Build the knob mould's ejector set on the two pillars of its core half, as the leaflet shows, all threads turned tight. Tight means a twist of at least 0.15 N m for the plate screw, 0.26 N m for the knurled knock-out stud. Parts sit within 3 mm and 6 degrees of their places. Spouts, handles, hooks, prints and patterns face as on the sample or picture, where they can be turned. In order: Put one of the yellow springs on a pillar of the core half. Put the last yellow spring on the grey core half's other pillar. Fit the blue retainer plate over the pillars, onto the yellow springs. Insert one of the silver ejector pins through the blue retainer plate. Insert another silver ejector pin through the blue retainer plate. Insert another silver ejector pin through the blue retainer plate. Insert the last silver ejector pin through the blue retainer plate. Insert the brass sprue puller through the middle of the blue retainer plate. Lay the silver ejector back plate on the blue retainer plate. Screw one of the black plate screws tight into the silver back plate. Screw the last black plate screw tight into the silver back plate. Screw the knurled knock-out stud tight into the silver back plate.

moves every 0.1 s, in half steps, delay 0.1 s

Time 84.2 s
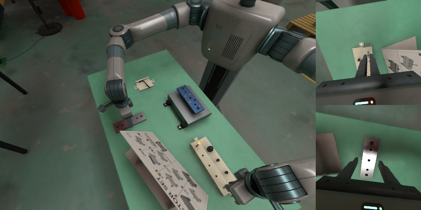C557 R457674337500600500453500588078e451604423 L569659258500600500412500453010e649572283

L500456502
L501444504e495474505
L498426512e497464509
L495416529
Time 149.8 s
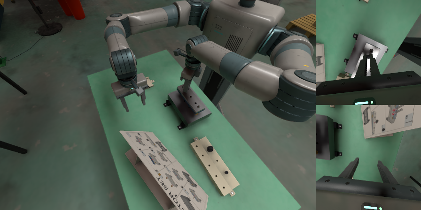C557 R471640339500600500411500454072e452588420 L536649371500600500549500587010e580564302

hold
L502498502500502500510
hold
hold
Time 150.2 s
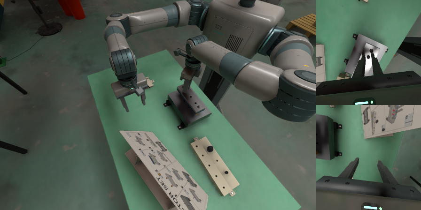C557 R471640339500600500411500454072e452588420 L536649372500600500550500587020e580564302

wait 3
L502486502
L504470499500496500500
L510452484500480500500
L517442467500458500500
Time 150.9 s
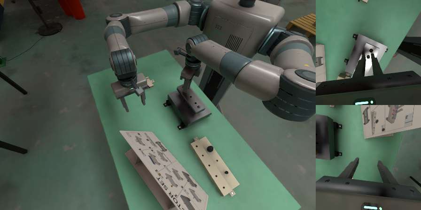C557 R471640339500600500411500454072e452588420 L536647371500600500549500587020e581563302

L527454441500428500500e576462467
L537472419500402500504e593470460
L545490403500384500500e604478456
L546498397500376500500e608488456
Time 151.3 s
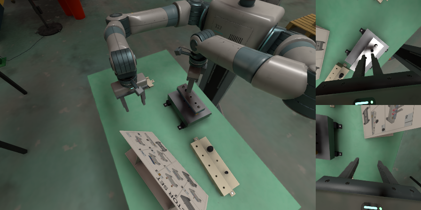C557 R471640339500600500411500454072e452588420 L539641362500600500513500599025e594557297

L547502395500374500500e611490459
L546502397500372500500e608494464
L546506397500372500500e606500468
L546512397500372498500e599504473
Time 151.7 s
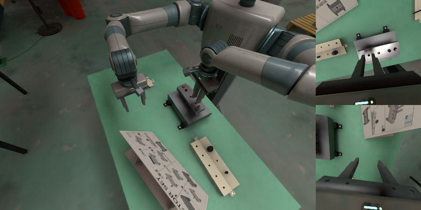C557 R471640339500600500411500454072e452588420 L546641346500600500448499585024e611555291

L547524395500372498500e595512476
L545532395500372498500e590518479
L545540395498372498500e586524480
L546544397498372498500e578526483
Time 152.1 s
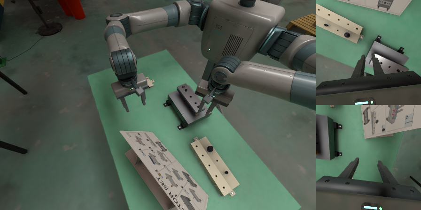C557 R471640339500600500411500454072e452588420 L553645329500600501405500532024e626557287

L546546397498372498500e575526486
L546546397498372500500e575530488
L546546397498372500500e571534488
L545546395498372500500e567534491
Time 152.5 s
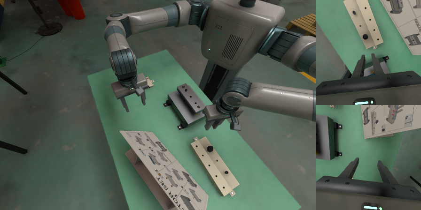C557 R471640339500600500411500454072e452588420 L560652313500600501406500465024e639562285

L546546397500372500500e560530494
L545546395500372500500
L546546397500372498500
L546546397498374498500
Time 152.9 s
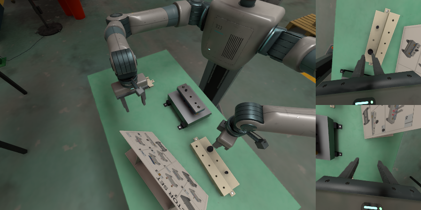C557 R472640339500600500411500454072e452588420 L567660296500600501451501413024e649567284

L543544404498378498500
L540542408498388498500e534546494
L534536421498402500500
L530532436498420500500
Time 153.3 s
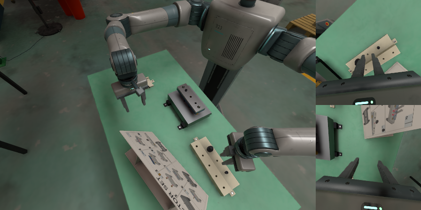C557 R472640339500600500411500454072e452588420 L574667281500600501513501401024e655573284

L521524454498442500500
L515516471498460500500
L508508485
hold
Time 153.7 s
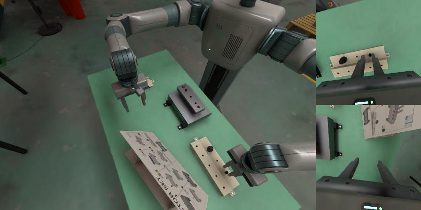C557 R472640339500600500411500454072e452588420 L577671273500600501544501410024e658576284

hold
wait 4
L497496505
hold
hold
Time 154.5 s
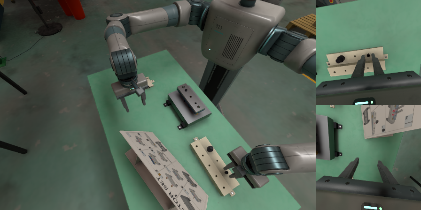C557 R472640339500600500411500454072e452588420 L577671273500600500546500411024e658576284

hold
hold
L500508502
L500520502
L500526502
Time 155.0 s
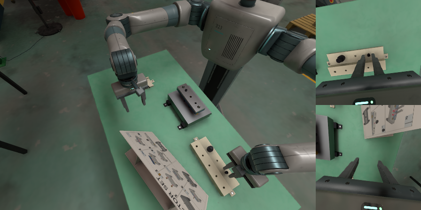C557 R472640339500600500411500454072e452588420 L577672273500600500546500411024e657576283

L500526502
L500518502
hold
L500502502
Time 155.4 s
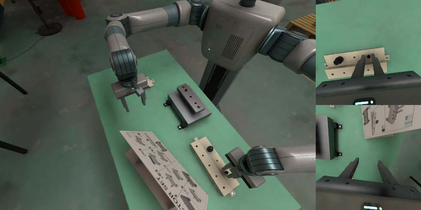C557 R472640338500600500411500454072e452588420 L577676273500600500546500411024e657578283

L500498502500498500475
hold
hold
hold
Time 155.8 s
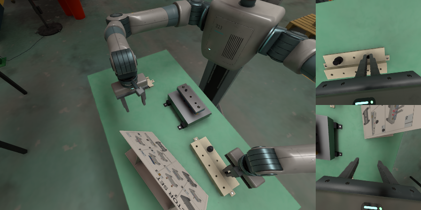C557 R472640339500600500411500454072e452588420 L577676273500600500547500412010e657578283

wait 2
L500486502
L499470504
L497442507
L494418515e499464506
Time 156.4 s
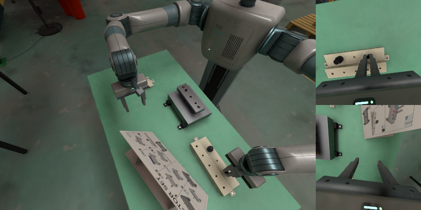C557 R472640338500600500411500454072e452588420 L577673273500600500547500412010e657577283

L485408543500496498500e491452508
L472410576500492498500e477448506
L460422604500488498500e460450505
L453432619500486498500e448454503
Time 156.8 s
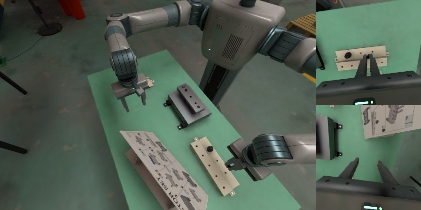C557 R472640339500600500411500454072e452588420 L573660281500600500550500413010e656569284

L452440626502486500500e440454504
L452444628502486500500e434450507
L453444630502484500500
L453444630502484500500
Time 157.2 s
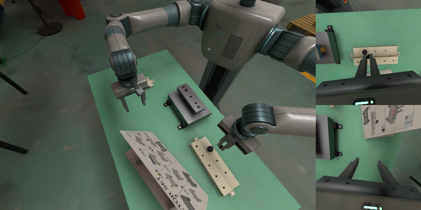C557 R472640339500600500411500454072e452588420 L566651301500600500557500418010e647561286

L453444630502484500500
L453446630502486500500
L453446630500486500500e405442526
L451450630500486500500e400438533
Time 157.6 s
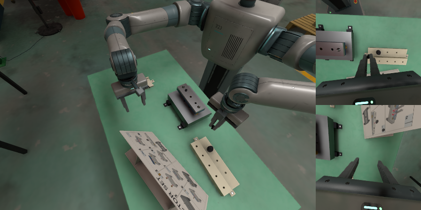C557 R471640339500600500411500454072e452588420 L558642320500600500563500423010e633553288

L451456632500484500500e395438540
L451466632502484500500e392446544
L456482623502486500500
L461498608502488500500
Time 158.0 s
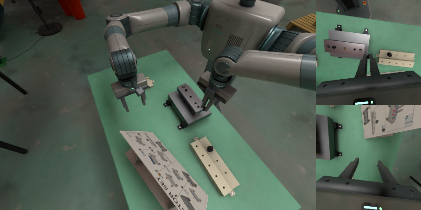C557 R471640339500600500411500454072e452588420 L550636340501600500570499428010e617543295

L471520580502490500500
L483538554
L491542530
L498538512500498502500
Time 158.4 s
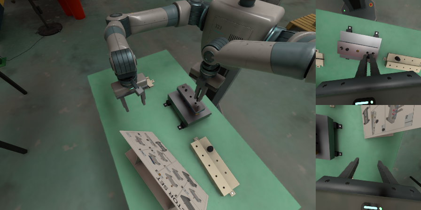C557 R471640339500600500411500454072e452588420 L546641351501600500573499431010e605543299

L501522506
hold
hold
hold
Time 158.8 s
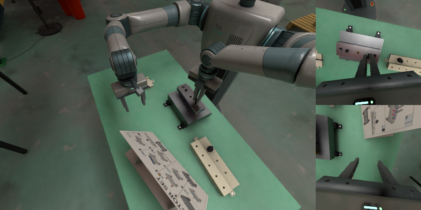C557 R471640339500600500411500454072e452588420 L546644351500600500573500432010e604544299

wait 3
L504500499
L504500497
hold
hold
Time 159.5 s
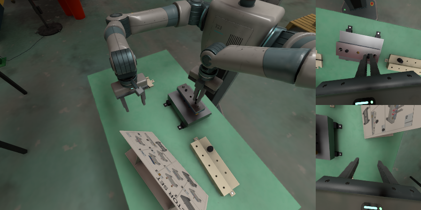C557 R471640339500600500411500454072e452588420 L546644351500600500573500432010e604544298

hold
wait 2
L500502502
L500508502
L500512502
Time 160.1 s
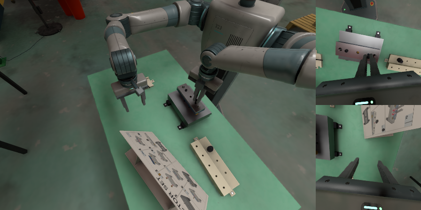C557 R471640339500600500411500454072e452588420 L546644351500600500573500432010e604545298

L502514502
L502514502
L502514502
L502514502
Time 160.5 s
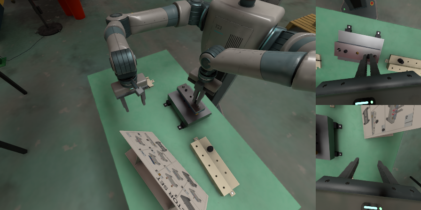C557 R471640339500600500411500454072e452588420 L546647351500600500573500432010e603546298

L502512502
L502510502
L502498502
hold
hold
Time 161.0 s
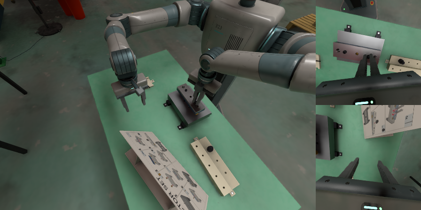C557 R471640339500600500411500454072e452588420 L546648351500600500573500432010e603547298

hold
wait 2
L500498502500508500500
L500498502500546500500
L500498502500590500500
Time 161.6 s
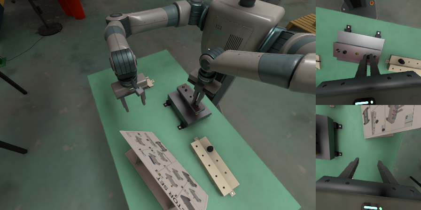C557 R471640339500600500411500454072e452588420 L546648351500600500569500428010e603547297

L500498502500624500500e499534484
L500498502500642500500
L500498502500648500500e499534484
L500498502500650502500
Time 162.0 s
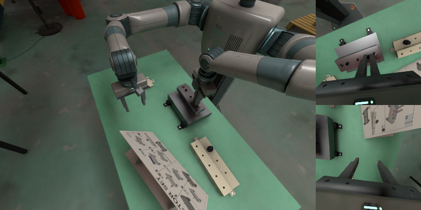C557 R471640339500600500411500454072e452588420 L546648351501600500507500400010e603552295

L500498502500650502500e501536484
L500498502500652500500
L500498502500652500500e498534488
L500498502500652500500
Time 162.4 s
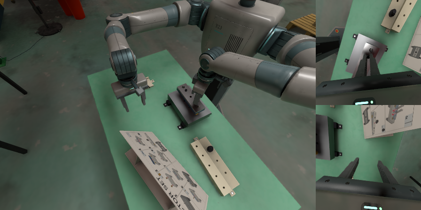C557 R471640339500600500411500454072e452588420 L546648351500600499432500427010e602557293

L500498502502652500500e502532488
L500498502502652500500
L500498502502650500500
L500498502500650500500e502532488
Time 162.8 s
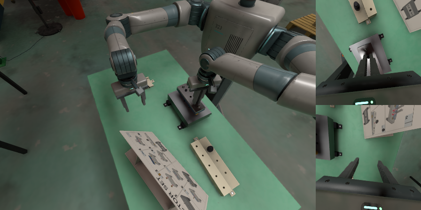C557 R471640339500600500411500454072e452588420 L546648351500600500400500499010e603562291

L500498502500650500500
L498498502500652500500e499526492
L498498502502652500500
L498498502502652500500e501526492
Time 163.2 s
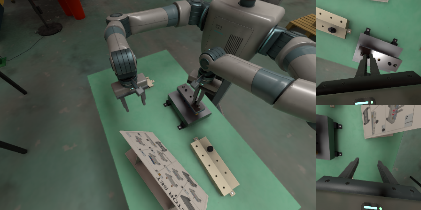C557 R471640339500600500411500454072e452588420 L546648351500600499430501572010e602567290

L500498502502652500500
L500498502500652502500
L500498502500650502500e501526494
L500498502500644502500
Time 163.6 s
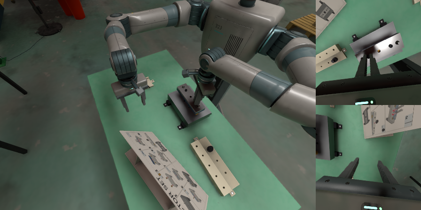C557 R471640339500600500411500454072e452588420 L546648351500600500504500600010e602571289

L500498502500606500500
L500498502500562500500
hold
hold
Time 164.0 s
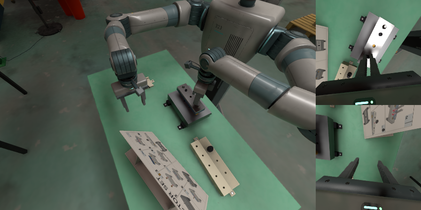C557 R471640339500600500411500454072e452588420 L546648351500600499548500588010e602573289

hold
hold
L500498502500500502510
L499498504502498502500
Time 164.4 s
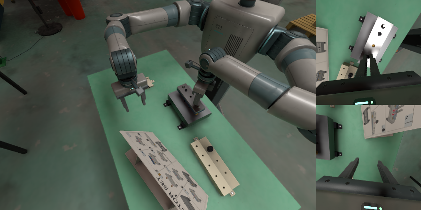C557 R471640339500600500411500454072e452588420 L546648351500600499549500587021e602573289

L501490504502484500500
L500484502500464500500
L500484502500426500500e505476503
L500488502500392500500e503472506
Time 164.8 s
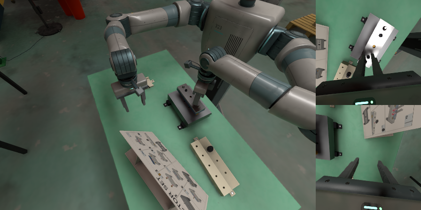C557 R471640339500600500411500454072e452588420 L546647351500600500535500594020e602571289

L502494502500364500500e505472505
L502496502500352500500
L502498502500348500500e503474506
L502498502500348500500
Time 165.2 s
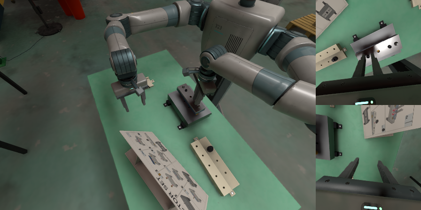C557 R471640339500600500411500454072e452588420 L546646351500600500462500592020e603567290

L502498502500346500500
L502500502500346500500e501474508
L500498502500346500500
L500498500500346500500e502468510
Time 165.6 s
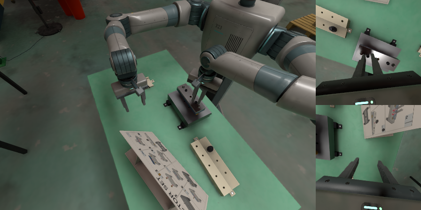C557 R471640339500600500411500454072e452588420 L546646351500600500406500535020e603562291

L500498502500346500500
L502498502500346500500e504468510
L502498502500346500500
L502498502500346500500e504468512
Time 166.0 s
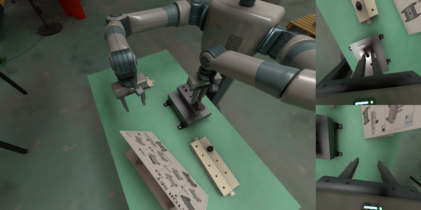C557 R471640339500600500411500454072e452588420 L546646351500600500411500455020e603557293

L502498502500346500500
L502498502500346500500e502464514
L502498502500346500500
L502498502500346500500
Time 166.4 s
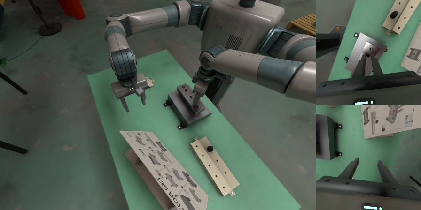C557 R471640339500600500411500454072e452588420 L546646351500600500473500404020e603551295

L502498502500346500500e499464518
L500498502500346500500
L502498500500346500500
L502498500500346500500e498458525
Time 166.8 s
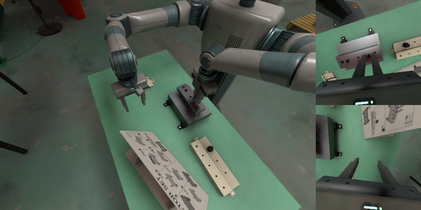C557 R471640339500600500411500454072e452588420 L546646351500600500553500415020e603545298

L502498502500346500500
L502500502500352500500
L500506502500378500500
L502514502500410498500
